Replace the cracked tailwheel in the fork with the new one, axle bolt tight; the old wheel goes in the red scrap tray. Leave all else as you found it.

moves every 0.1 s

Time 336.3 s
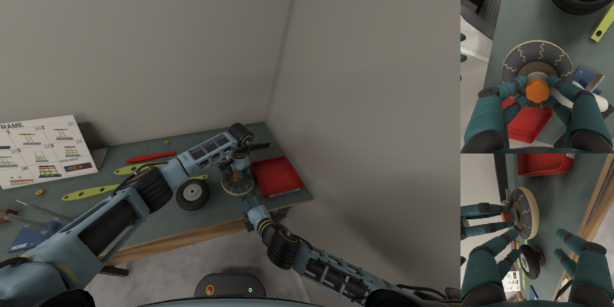C548 R515640312470557576521582447057t519463631i519537631m481536631r481463631e600605235 L508637345500600500447500585028t519522631i519478631m481478631r481522631e449581295 E500548

L498499499500577500500
L499499499500577500500
L499499499500577500500
L499499499501577500500e499494504
L499500499501577500500
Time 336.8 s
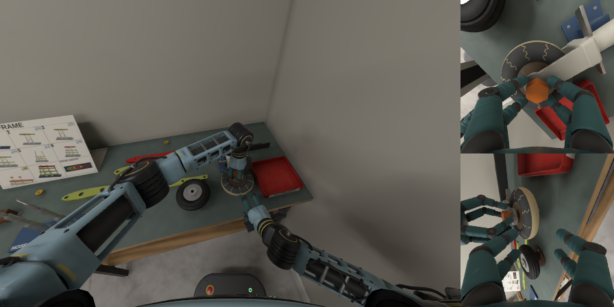C548 R515640312470557576521582447057t519463631i519537631m481536631r481463631e600605235 L508637345500600500545500589028t519522631i519478631m481478631r481522631e448578297 E500548

L499499499500577500500
L499499499500577500500
L499499499500577500500
L499499499501578500500
L499499499501578500500
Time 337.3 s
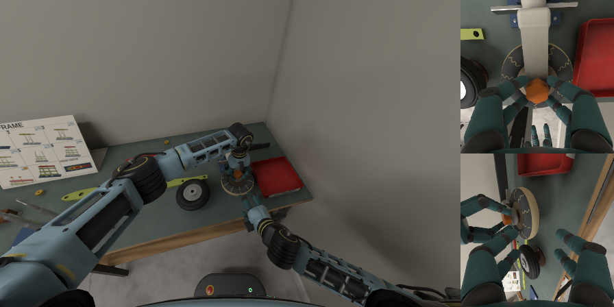C548 R515640312470557576521582447057t519463631i519537631m481536631r481463631e600605235 L508637345500600500600500508027t519522631i519478631m481478631r481522631e447575299 E500548

L499499499500577500500
L499499499500577500500
L499500499500577500500
L499499499500577500500e500497501
L499499499500577500500
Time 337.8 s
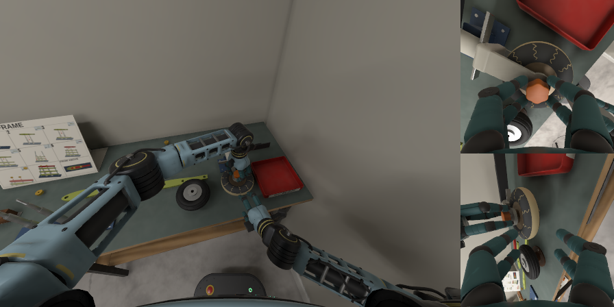C548 R515640312470557576521582447057t519463631i519537631m481536631r481463631e600605235 L508637345500600500559500419027t519522631i519478631m481478631r481522631e446572300 E500548

L499499499500577500500
L499499499500578500500
L499500499500574500500t500496500i500505500m500504500r500495500
L499499499500556500500
L499499499500535500500t500496500i500505500m500504500r500495500
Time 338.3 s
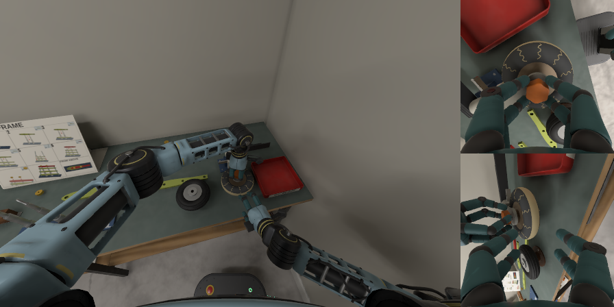C548 R515640312470557576521582447057t519463631i519537631m481536631r481463631e600605235 L508637345500600500471500404021t519519631i519482631m481480631r481518631e446570300 E500548

L499499499t500496500i500505500m500504500r500495500
Lt500496500i500505500m500504500r500495500
Lt500496500m500504500r500499500
Lt499500500i500501499m500501500r500498499
Lt500489495i500519491m500517493r500480491
Lt500479489i500533480m500531482r500466480
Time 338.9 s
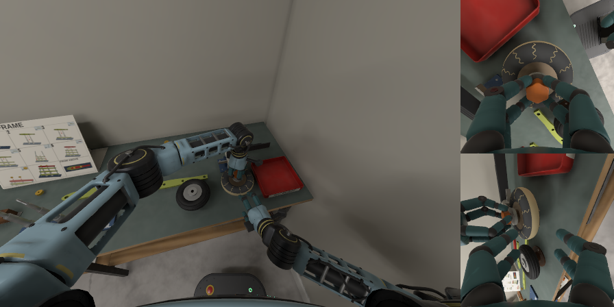C548 R515640312470557576521582447057t519463631i519537631m481536631r481463631e600605235 L508637345500600500462500407013t519515631i519486631m481485631r481515631e446570300 E500548

L499500499500497500500t500476487i500536477m500534478r500463476
L499499499500478500500t499480489i500533479m500530481r500466478
L499499498500456500500t498484491i500531480m500529482r500468479
L499499498500438500500t498486493i500529482m500528484r500469481
L499499498500430499500i500528483m500527484r500470482
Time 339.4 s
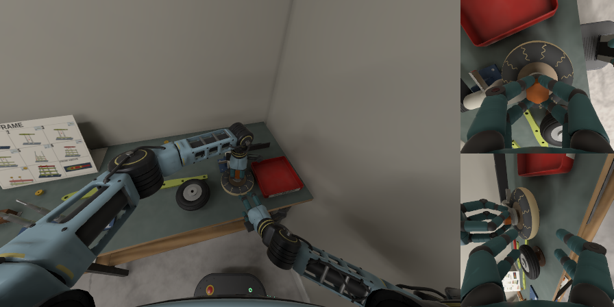C548 R515640312470557576521582447057t519463631i519537631m481536631r481463631e600605235 L508637345500600500495500400004t520509628i519489630m481488629r481512630e446571300 E500548

L499499498500426499500t498487493
L499499498500425499500m500526485r500471483e501508498
L499499498500424500500t498487494i500527484
L500499498500424500500m500525485
L500499499500424500500
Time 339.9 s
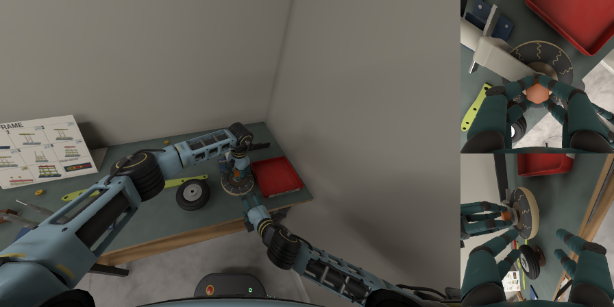C548 R515640312470557576521582447057t519463631i519537631m481536631r481463631e600604235 L508637345500600500581500441004t520509628i519489630m481488629r481512630e446573299 E500548

L500499499501424500500
L500499499501424500500t498488494i500526485m500524486r500472484
L500499499500425500500
L500499499500425500500t498489494i500525486m500523487r500473485e503509496
L500499499500424500500r500474485
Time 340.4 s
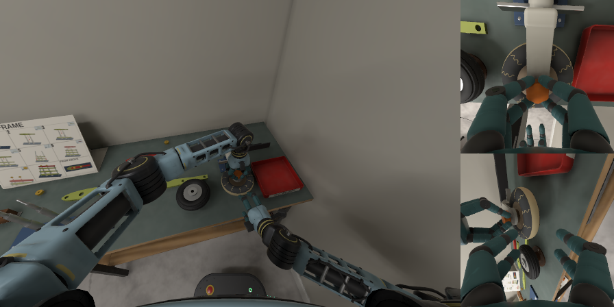C548 R515640312470557576521582447057t519463631i519537631m481536631r481463631e600605235 L508637345500600500593500536004t520509628i519489630m481488629r481512630e447575299 E500548

L500499499500424500500
L500499499500424500500
L500499499500424500500t498488494i500526485m500524486r500472484
L500499499500424500500
L499499499500424500500
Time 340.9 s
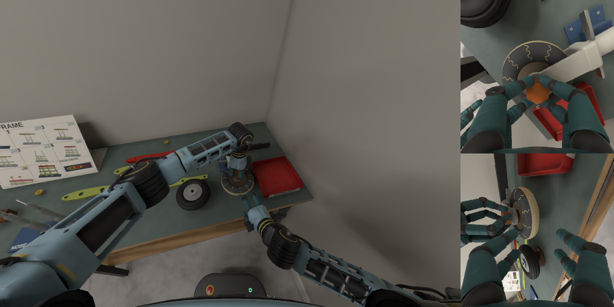C548 R515640312470557576521582447057t519463631i519537631m481536631r481463631e600605235 L508636345500600500520500598004t520509628i519489630m481488629r481512630e448578297 E500548

L499499500500424500500e505509494
L499499499500424500500
L499499499500424500500
L499499499500424500500
L499499499500425500500
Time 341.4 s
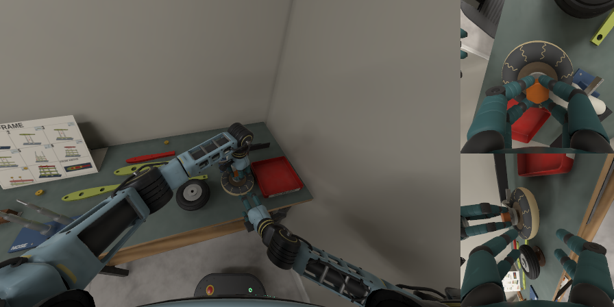C548 R515640312470557576521582447057t519463631i519537631m481536631r481463631e600605235 L508637345500600500428500569004t520509628i519489630m481488629r481512630e449582295 E500548

L499499499500425500500
L499499499500428500500t499488494
L499499499500445500500t499493497i500518491m500517492r500480490
L499499499500465500500t498504501i500503498m500502498r500496497
Lt498512503i500491501m500491502r500508501
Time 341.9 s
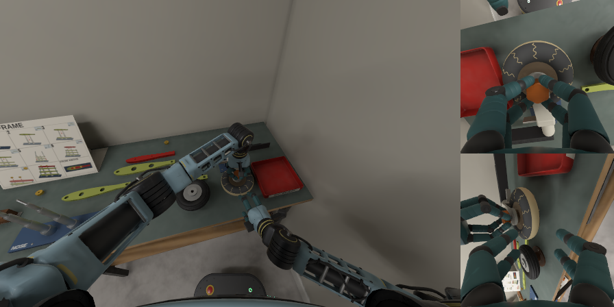C548 R515640312470557576521582447057t519463631i519537631m481536631r481463631e600605235 L508637345500600500400500493006t521510628i519488630m481488629r481513630e451584293 E500548

Lt498513503i500489501m500489502r500510501
Lt499513503i500488502m500489502r500510501
Lt499506501m500493501r500507501
Lt500501500i500498500m500498500r500502500
Lm500501500
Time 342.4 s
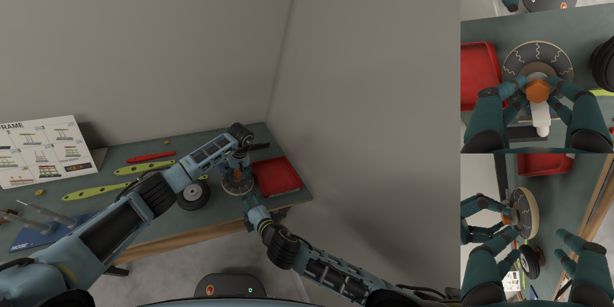C548 R515640312470557576521582447057t519463631i519537631m481536631r481463631e600605235 L508637345500600500401500487032t519524631i519476631m481477631r481524631e451585293 E500548

L499499499500503500500t500498500r500499500
L499499499500522500500i500501500r500499500
L499499499500544500500t500499500
L499499499500562500500e497495504
L499499499500571500500
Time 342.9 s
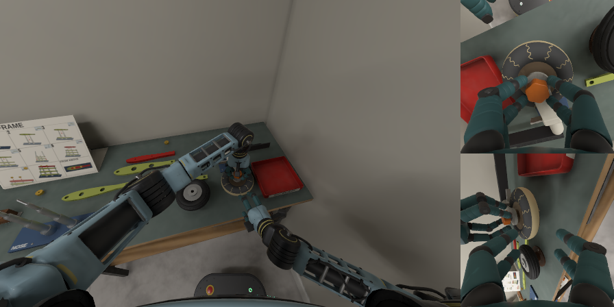C548 R515640312470557576521582447057t519463631i519537631m481536631r481463631e600605235 L508637345500600500402500521028t519522631i519478631m481478631r481522631e450583294 E500548

L499500499500574500500
L499499499500575500500
L499499499500575500500
L499499499500575500500
L499499499500575500500
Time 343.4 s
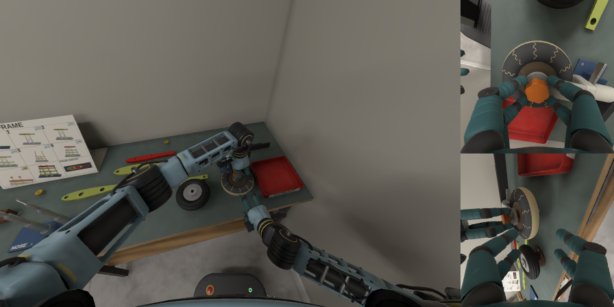C548 R515640312470557576521582447057t519463631i519537631m481536631r481463631e600604235 L508636345500600500464500593028t519522631i519478631m481478631r481522631e449580296 E500548

L499500499500576500500
L499499499500576500500
L499499499500576500500
L499499499500575500500
L498499499500575500500
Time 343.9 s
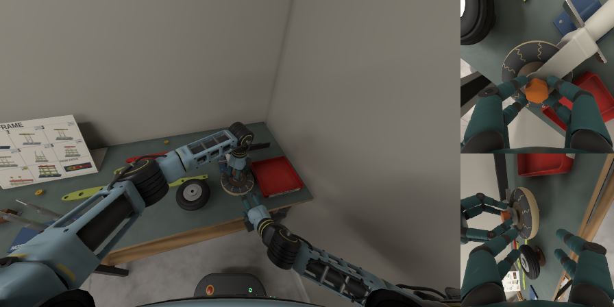C548 R515640312470557576521582447057t519463631i519537631m481536631r481463631e600604235 L508636345500600500559500581028t519522631i519478631m481478631r481522631e447576298 E500548

L499499499500575500500e498495501
L499499499500576500500
L499500499500576500500
L499499499500576500500
L499499499500576499500
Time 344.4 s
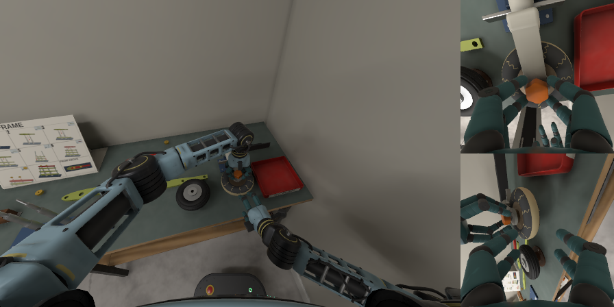C548 R515640312470557576521582447057t519463631i519537631m481536631r481463631e600605235 L508636345499600500600501494028t519522631i519478631m481478631r481522631e447574299 E500548

L499499499500576499500
L499500499500576500500
L499499499500575500500
L499499499500575500500
L499499498500575500500
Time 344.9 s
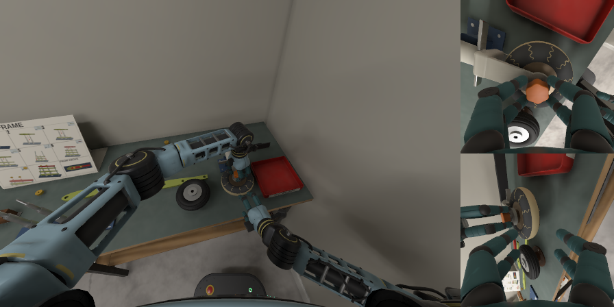C548 R515640312470557576521582447057t519463631i519537631m481536631r481463631e600605235 L508636345500600500549500413028t519522631i519478631m481478631r481522631e446571300 E500548

L499499499500576500500
L499499499500572500500t500495500i500505500m500505500r500495500
L499499499500555500500
L499499499500534500500t500495500i500505500m500505500r500495500
L499499499500517500500t500494500i500505500m500505500r500495500
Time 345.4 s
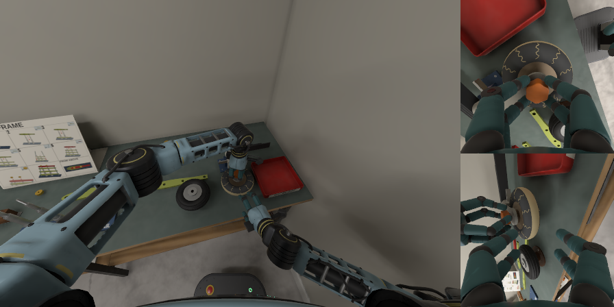C548 R515640312470557576521582447057t519463631i519537631m481536631r481463631e600604235 L508636345500600500468500405019t519517631i519482631m481482631r481518631e446569301 E500548

Li500505500m500505500r500495500
Lt500491496i500513495m500513495r500487495
Lt500483491i500526486m500527486r500474486
Lt500481489i500529483m500530482r500471483
Lt499488494i500519490m500521489r500480490
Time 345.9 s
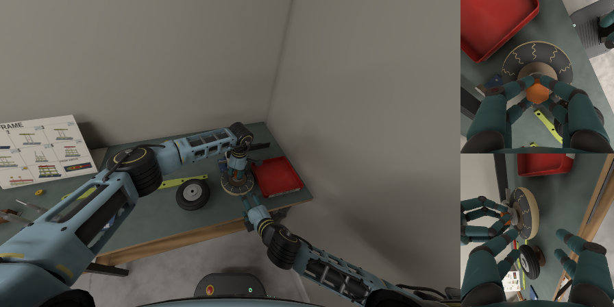C548 R515640312470557576521582447057t519463631i519537631m481536631r481463631e600604235 L508637345500600500462500408006t520511629i519488629m481487630r481513630e446569300 E500548

Lt499490496i500518491r500480490
Lt499489496i500520490m500522489r500478489
Lt499489495i500521489m500522488r500477488
hold
Li500520490m500522489r500478489
Lm500521489r500479489
hold
Lt498490496i500519491r500479490
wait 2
L499498499500478500500m500520490r500480490e501505498
L499498499500455500500t499491496i500518491
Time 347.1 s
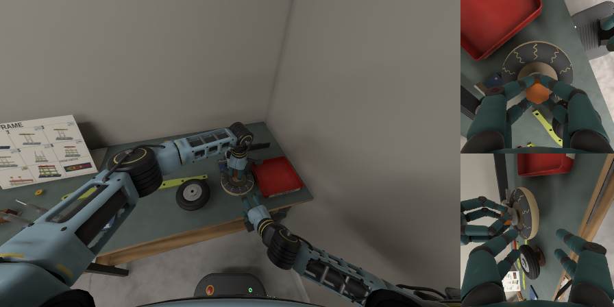C548 R515640312470557576521582447057t519463631i519537631m481536631r481463631e600604235 L508636345500600500470500404006t520510629i519488629m481487630r481514630e446569300 E500548

L499498499500436500500m500519491r500481491
L499498498500428499500m500520490r500480490
L499498498501426500500t499488494i500521489m500523488r500477488
L499498498500425500500t498487493i500524487m500525486r500474486
L499498498500425500500t498486493i500525486m500526485r500473485
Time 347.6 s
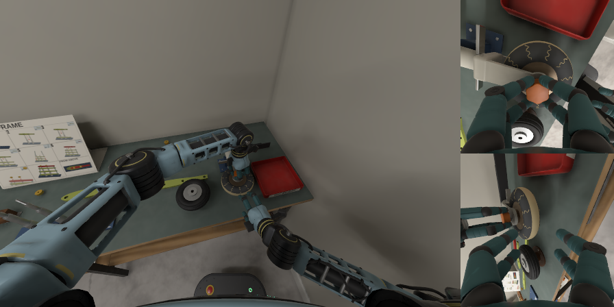C548 R515640312470557576521582447057t519463631i519537631m481536631r481463631e600604235 L508636345500600500560500420005t520510628i519488629m481487630r481513630e446572300 E500548

L499497498500424500500
L499497498501424500500i500525485m500527484r500473484
L499498498501424500500e502508497
L499498498501424500500
L499497499500424499500
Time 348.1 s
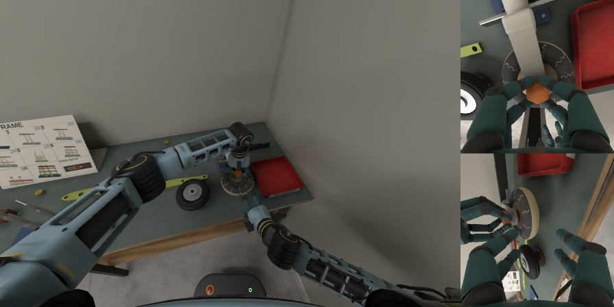C548 R515640312470557576521582447057t519463631i519537631m481536631r481463631e600604235 L507636345500600500600500507005t520510628i519489629m481488630r481513630e446574299 E500548

L499497499500424499500
L499497499500425500500
L500498499500425500500
L500498499500424500500
L500498499500424500500
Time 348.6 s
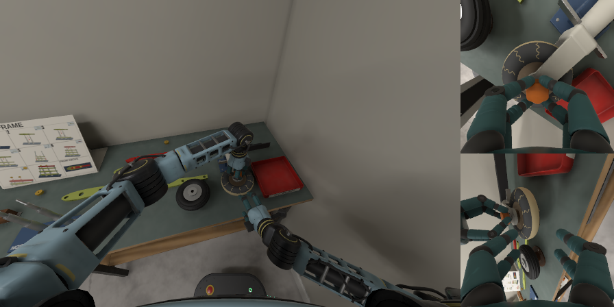C548 R515640312470557576521582447057t519463631i519537631m481536631r481463631e600604235 L508636345500600500548500588005t520510628i519489629m481487630r481513630e447577298 E500548

L499498499500424500500e505509495
L499498499500424500500
L499498499500424500500
L499498499500424500500
L499498499500424500500
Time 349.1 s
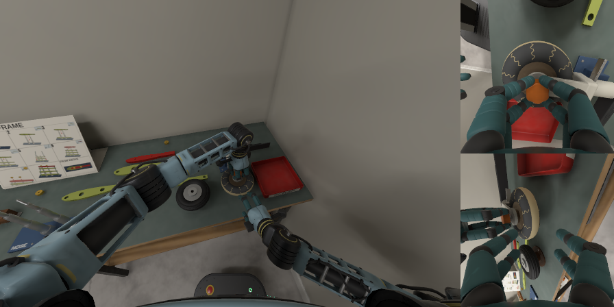C548 R515640312470557576521582447057t519463631i519537631m481536631r481463631e600605235 L508636345500600500452500588005t520510628i519489629m481487630r481513630e448580296 E500548

L499498499500424500500
L499498499500424500500
L499498499500424500500
L499498499500428500500t499486493r500473485e507509494
L499498499500445500500t499492496i500517491m500519490r500481490
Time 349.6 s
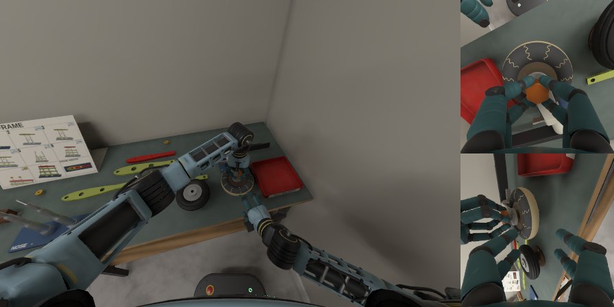C548 R515640312470557576521582447057t519463631i519537631m481536631r481463631e599604235 L508636345500600500400500508005t520510628i519489629m481488630r481513630e450583294 E500548

L499498499500466500500t499503501i500502499m500504498r500496498
Lt499511503i500491502m500492501r500507501
L498498499t499512503i500489502m500490501r500509501
Lt499512502i500488502m500490501r500509501
L498499499500499500500t499506501
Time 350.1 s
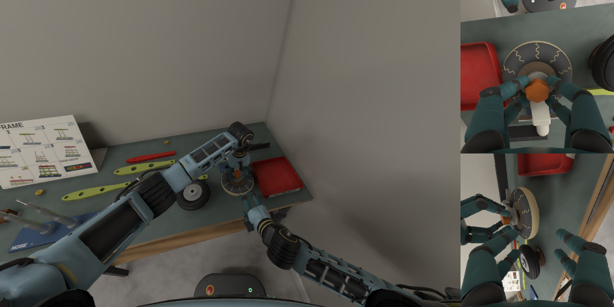C548 R515640312470557576521582447057t519463631i519537631m481536631r481463631e600605235 L508636345500600500401500487028t519523631i519478631m481478631r481522631e451584293 E500548

L499500499t499501500i500498500m500498500r500502500
hold
L499500499500503500500m500501500r500499500
L499499499500522500500
L499499499500544500500i500501500
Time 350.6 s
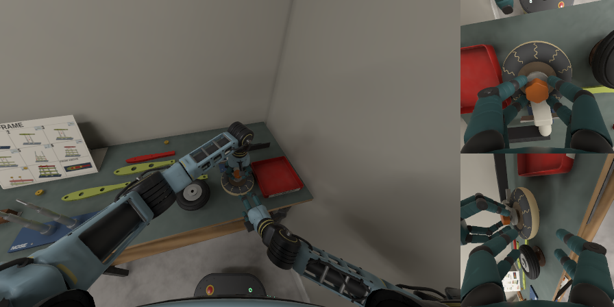C548 R515640312470557576521582447057t519463631i519537631m481536631r481463631e600605235 L508636345500600500400500497029t518523631i519477631m481478631r481523631e451584294 E500548

L499499499500562500500
L499499499500571500500
L499499498500574500500
L499499499500575500500
L499499499500575500500
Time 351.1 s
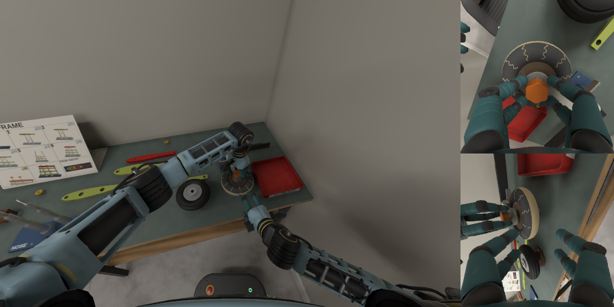C548 R515640312470557576521582447057t519463631i519537631m481536631r481463631e600605235 L508636345500600500438500578028t518523631i519478631m481478631r481522631e449581296 E500548

L499499499500575500500
L500499499500576500500
L499499499500576500500e498494503
L499499499500576500500
L499499499500575500500
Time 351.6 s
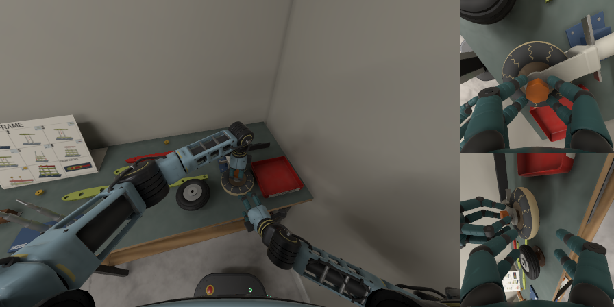C548 R515640312470557576521582447057t519463631i519537631m481536631r481463631e600605235 L508636345500600500532500595028t518523631i519478631m481478631r481522631e448578297 E500548

L499499499500575500500
L499500499500575500500
L499499499500576500500
L499499499500576500500
L499499498500576500500
